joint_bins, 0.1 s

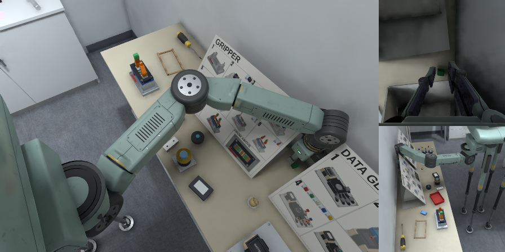R joints -24 102 96 77 83 85 -140, 836 -147 55, 11 3 -99, 99 -6 11, 28. Torso joints 618. Base. Camera 370 -206 784, 25 42 -87, 86 -51 0

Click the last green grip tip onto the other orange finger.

127 128 128 130 129 126 127 60 128 128 128 128
